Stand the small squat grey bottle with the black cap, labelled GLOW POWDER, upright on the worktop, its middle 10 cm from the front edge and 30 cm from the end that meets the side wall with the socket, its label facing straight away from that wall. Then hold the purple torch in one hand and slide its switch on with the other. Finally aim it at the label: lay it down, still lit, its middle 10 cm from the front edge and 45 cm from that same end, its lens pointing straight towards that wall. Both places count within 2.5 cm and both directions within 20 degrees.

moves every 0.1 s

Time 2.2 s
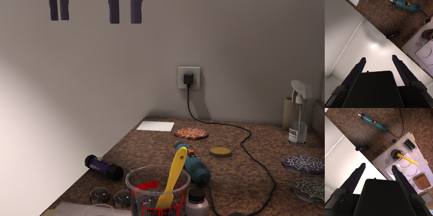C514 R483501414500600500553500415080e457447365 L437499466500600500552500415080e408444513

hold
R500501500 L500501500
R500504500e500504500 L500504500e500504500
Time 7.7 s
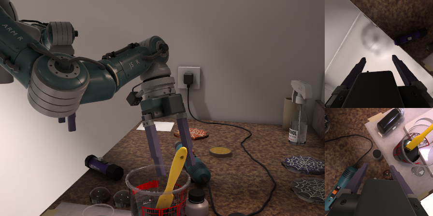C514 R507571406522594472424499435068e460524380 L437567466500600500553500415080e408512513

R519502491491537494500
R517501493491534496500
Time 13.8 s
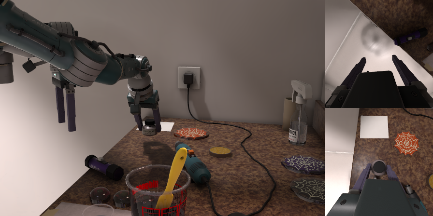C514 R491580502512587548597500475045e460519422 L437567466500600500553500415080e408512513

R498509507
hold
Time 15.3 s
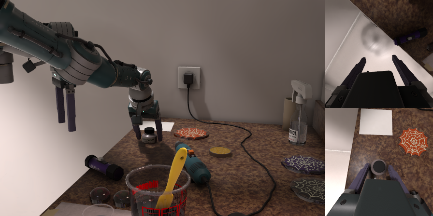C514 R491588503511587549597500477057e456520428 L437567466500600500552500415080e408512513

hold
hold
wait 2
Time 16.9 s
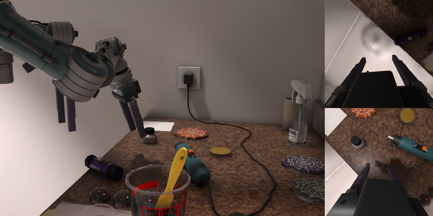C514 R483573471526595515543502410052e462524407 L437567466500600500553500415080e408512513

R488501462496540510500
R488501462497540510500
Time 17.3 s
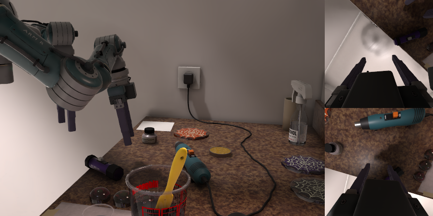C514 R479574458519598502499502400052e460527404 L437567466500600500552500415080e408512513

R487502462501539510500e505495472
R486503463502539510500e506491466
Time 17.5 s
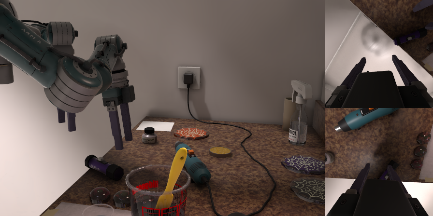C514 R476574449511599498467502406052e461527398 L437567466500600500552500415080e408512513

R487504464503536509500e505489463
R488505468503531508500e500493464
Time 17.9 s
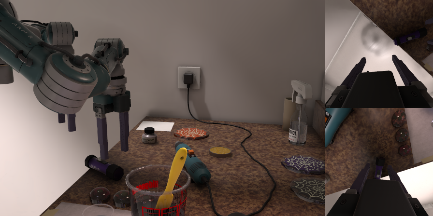C514 R472576439502600499436501423052e461524385 L437567466500600500553500415080e408512513

R497501493501507502500
hold
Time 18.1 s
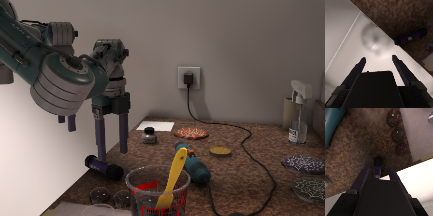C514 R472576437500600500431500427052e461524383 L437567466500600500553500415080e408512513

R500500500
hold
hold
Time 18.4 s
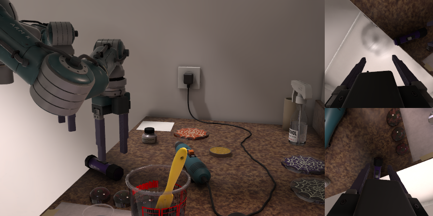C514 R472576437500600500431500427052e461524383 L437567466500600500552500415080e408512513

R500504500
R500510500
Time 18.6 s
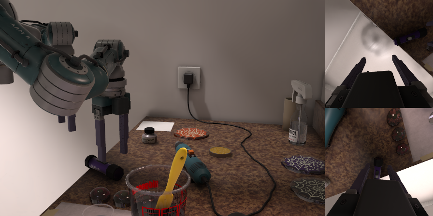C514 R472577437500600500432500427052e461524383 L437567466500600500552500415080e408512513

R500519500
R501524501
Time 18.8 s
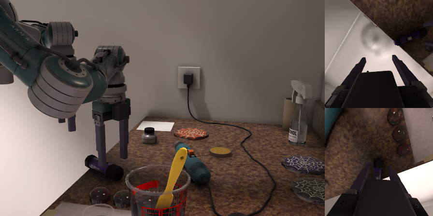C514 R472581437500600500431500427052e460525383 L437567466500600500552500415080e408512513

R501525501
R501523501
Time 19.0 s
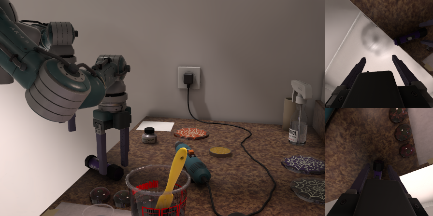C514 R472586437500600500431500427052e459526383 L437567466500600500553500415080e408512513

R500517500
R500510500
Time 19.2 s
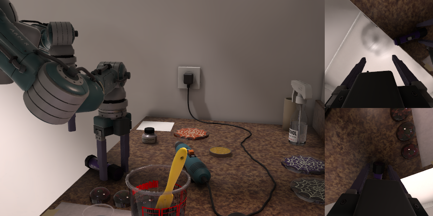C514 R472589437500600500432500427052e458528383 L437567466500600500552500415080e408512513

hold
R500501500
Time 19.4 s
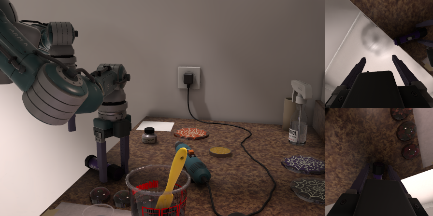C514 R472589437500600500432500427052e458528383 L437567466500600500552500415080e408512513

hold
R500500500500501500460
R500500500500501500460
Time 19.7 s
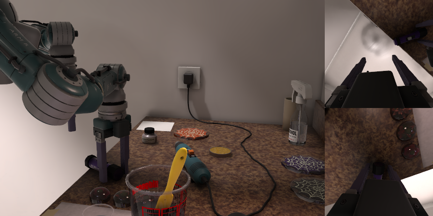C514 R472589437500600500431500427052e458528383 L437567466500600500552500415080e408512513

R500500500500500500460
hold
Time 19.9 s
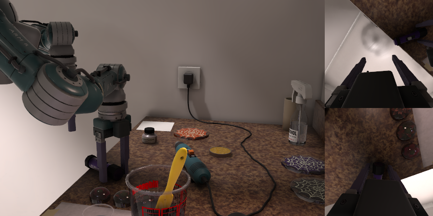C514 R472589437500600500431500427052e458528383 L437567466500600500552500415080e408512513

hold
hold
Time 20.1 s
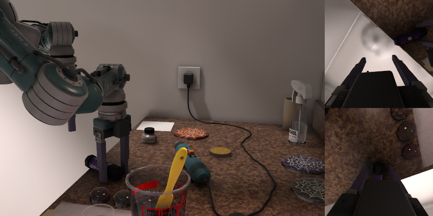C514 R472589437500600500431500427052e458528383 L437567466500600500553500415080e408512513

hold
R500500500500500500460
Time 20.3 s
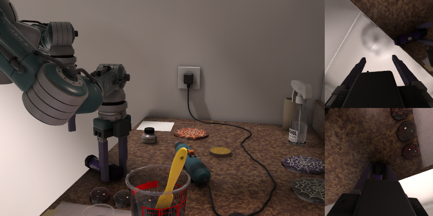C514 R472589437500600500431500427037e458528383 L437567466500600500553500415080e408512513

R500500500500500500460
R500500500500500500467
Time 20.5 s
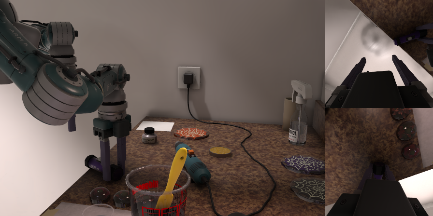C514 R472589437500600500431500427032e458528383 L437567466500600500552500415080e408512513

hold
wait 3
R500495501500499500500 L503498504500501499460
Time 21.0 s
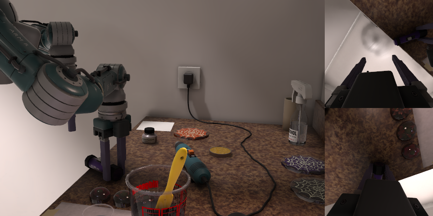C514 R472589437500600500431500427032e458528383 L437567466500600500552500415080e408512513

R501489502500496500500 L507496510499503497460
R503480505500489500500 L514492520499506494460
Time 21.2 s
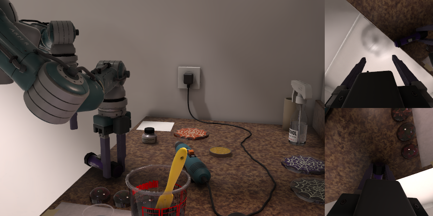C514 R472587437500600500434500425032e458527383 L439566468502600499550498414080e408512515

R504475509500483500500 L520489527498509491500
R506473516500475500500 L526485534498512487460
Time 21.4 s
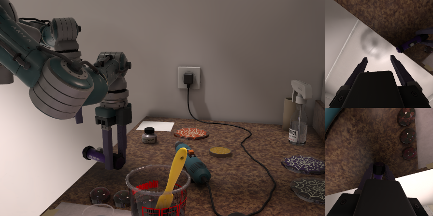C514 R473581439500600500444500417032e460526385 L443564474509600497544494411065e405510518

R508476522500470500500 L529483535497514484460
R511483526500466500500 L529484528497517482460
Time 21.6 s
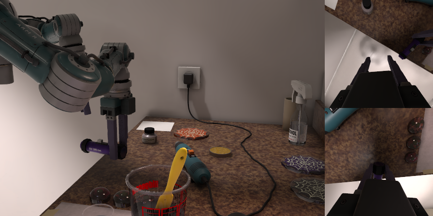C514 R474577444500600500463500407032e462524389 L449560481519598494534488407047e401508524

R512488529500466500500 L527486515496519480460
R512491530500465500500 L523489500496521478460
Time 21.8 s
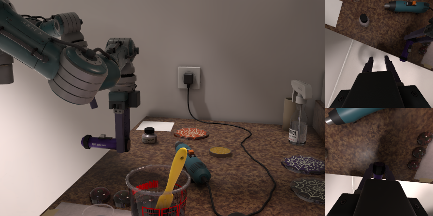C514 R477575450500600500485500401032e464522394 L454558483531594488520481404029e397507528

R513491531500465500500 L520491489496521477466
R513491530501465500500 L518492482496522476500e481507509
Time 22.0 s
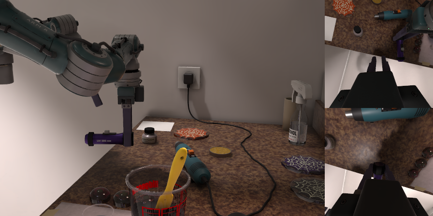C514 R479574455500600499509499400032e466520400 L457556481543588481503477403011e393509530

R513491530501465500500 L518492479495523475500e481508507
R512491531501465500500 L517492478495524475500
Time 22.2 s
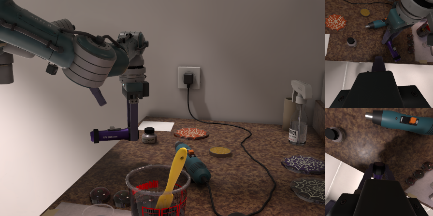C514 R481572460499600500526500403032e467517406 L460555478551582473488476404000e389510532

R513492531500465500500 L516492477495523475500
R511492528500468499500 L516494477495522477500
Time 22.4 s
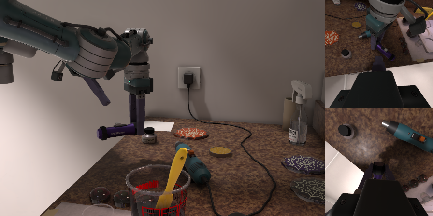C514 R484570467499600500552500415032e467514413 L464553472560569459465477409000e386512532

R510493524500472499500 L516496477495521478500
R508494517501479499500 L515499479496517481500
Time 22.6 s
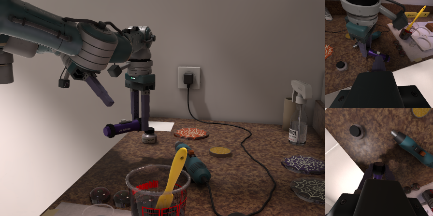C514 R486569471500600500566500425032e466511419 L467552468562559449450480416000e385514532

R506496511501486500500 L514501482497513485500
R503498505 L511503487498509490500
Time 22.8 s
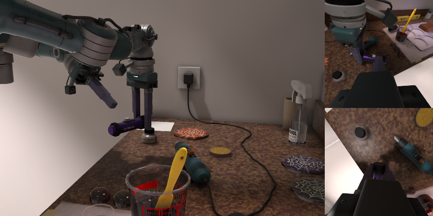C514 R487568473500600500572500431032e466510421 L470553464563553443442483420000e386515531

R500500503500498500500 L508503493499505494500
R500500501 L504503497
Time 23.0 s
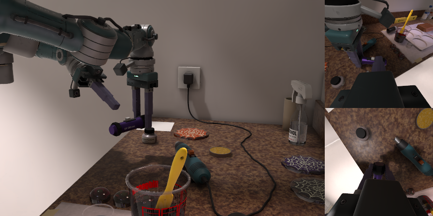C514 R487569474500600500573500431032e465509422 L471553463563550441439485422000e388515530

hold
hold
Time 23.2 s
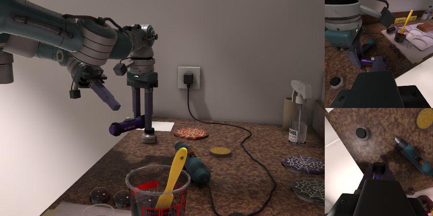C514 R487569474500600500573500431032e465509422 L471554463563550441439485422000e388515530

hold
L502502498
L504505495
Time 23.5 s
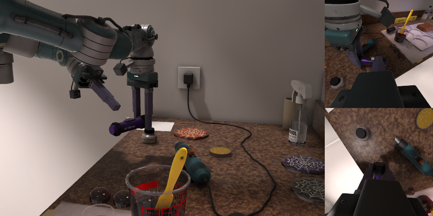C514 R487569474500600500573500431032e465509422 L471554463563550441439485422000e388515530

L508510491
L511514490
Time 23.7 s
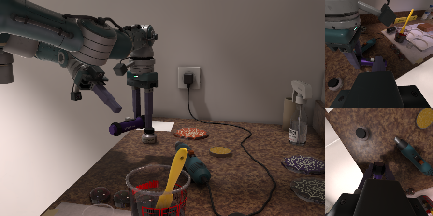C514 R487569474500600500573500431032e465509422 L473555461563550441439485422000e390516528

L513514490
L512511494
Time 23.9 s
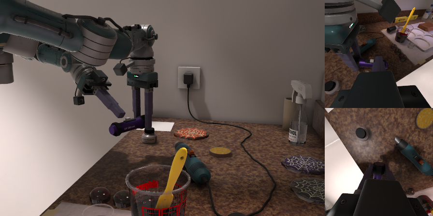C514 R487569474500600500573500431032e465509422 L475558459563550441439485422000e392518526

L510506499
L509503505
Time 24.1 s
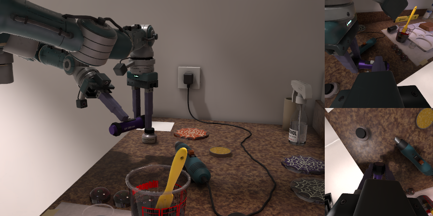C514 R487569474500600500573500431032e465509422 L477560459563550441439485422000e394518524

L508501507
L508500509
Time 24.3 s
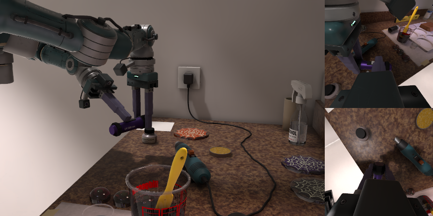C514 R487569474500600501573500431032e465509422 L478560460563550441439485422000e395517524

L506500507e505493501
L505500505
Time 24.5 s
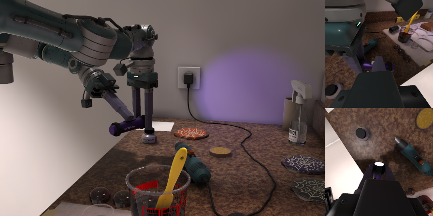C514 R487569474500600501572500431032e465509422 L480560461563550441439485422000e396516524

hold
R499500499
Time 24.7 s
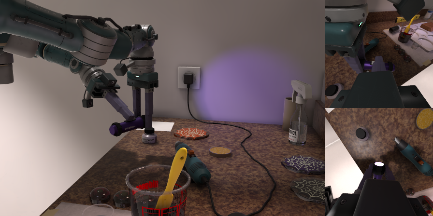C514 R487569474500600501573500431032e465509422 L480560461563550441439485422000e396515524

L501500502
hold
hold
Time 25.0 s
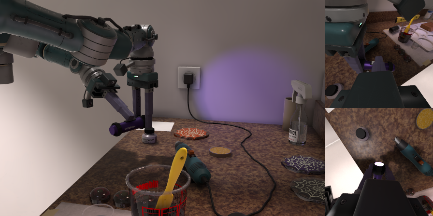C514 R487569474500600501573500431032e465509422 L480560461563550441439485422000e396515524

L498497504
R499500499499499500500 L494493507
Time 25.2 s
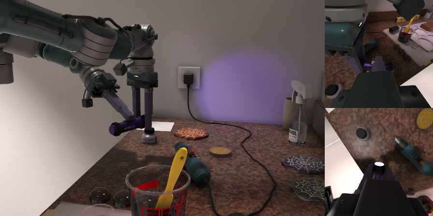C514 R487568474500600501572500431032e465509422 L480560462563550440439485422000e396515525

R499503499499496500500 L487485513
R499508500499492500500 L481479519
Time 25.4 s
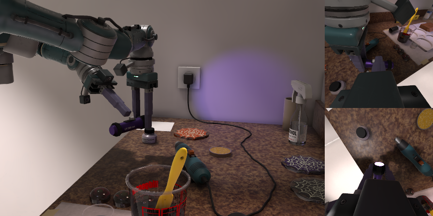C514 R487569474500600500575500433032e465509422 L477556465563550441439485422000e394514527

R498515503500485500500 L475475522
R497521505500479500500 L473474523500501500540
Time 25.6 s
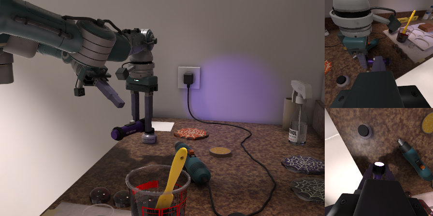C514 R486572474500600500581500442032e465510423 L472552469563550441439485422000e389511531

R496525506500475500500 L472473524500501500540
R496526506500474500500 L474474523500501500540
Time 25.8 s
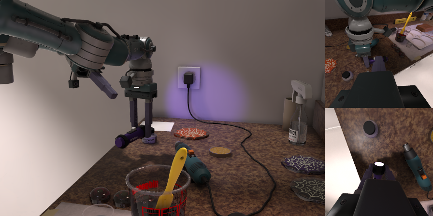C514 R485577475500600500590500456032e463511425 L467546474563550441439486422000e383508536

R497526505500477500500 L479480518500500500540
R498526504500482500500 L486487511500500500540
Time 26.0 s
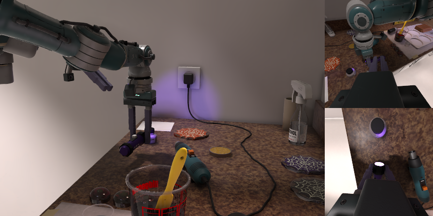C514 R485583476500600500596500470032e461513427 L463543477563550441439486422013e377505538

R499522502500489500500 L493493505500501500540
R499518501 L498497501500501500537
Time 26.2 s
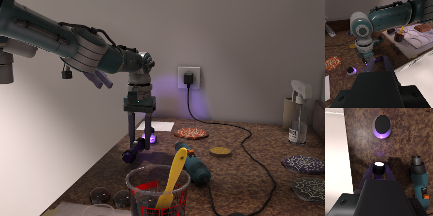C514 R485586477500600500597500476032e459514429 L462542478563550441439486422026e375504539

R500512501
R501507500500500500522
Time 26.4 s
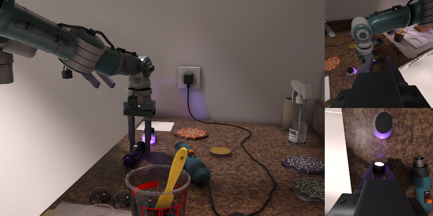C514 R484589477500600500597500477032e458514430 L462542478563550441439486422049e376504539

hold
R500501500
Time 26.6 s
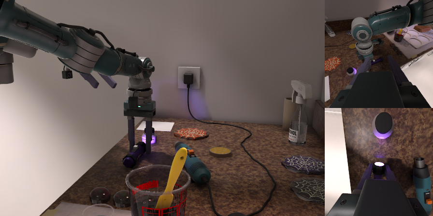C514 R485589477499600500597500477040e457514431 L462542478563550441439486422054e376504539

hold
hold
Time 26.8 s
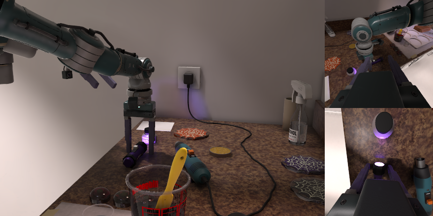C514 R485590477499600500597500477054e457514431 L462542478563550441439486422054e376504539

hold
R500500500
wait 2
R500496500
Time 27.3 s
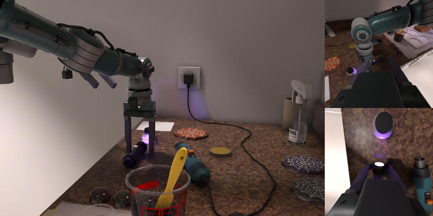C514 R485590477500600500597500477054e457514431 L462542478563550441439486422054e376504539

R500490499
R499481498
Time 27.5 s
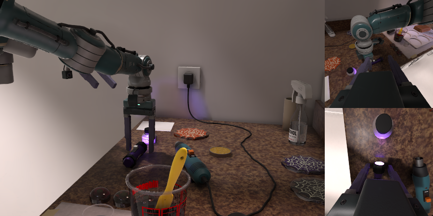C514 R485587477500600500597500477054e458514430 L462542478563550441439486422054e376504539

R497473496
R493464492e519491475
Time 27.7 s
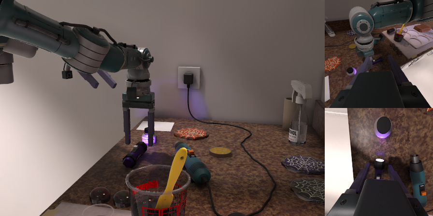C514 R484581476500600500597500477054e461514427 L462542478563550441439486422054e376504539

R489460488500500500500
R486461483
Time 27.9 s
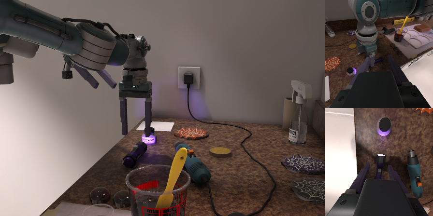C514 R482573473501600500597499477054e465512421 L462542478563550441439486422054e376504539

R485467483
R488476486
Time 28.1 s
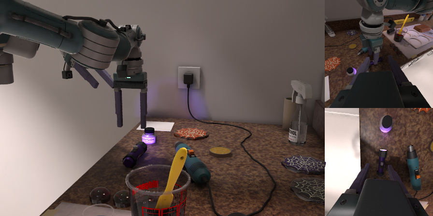C514 R479567470501600500597499477054e467511416 L462542478563550441439486422054e376504539

R491485490
R495493495 L500500501
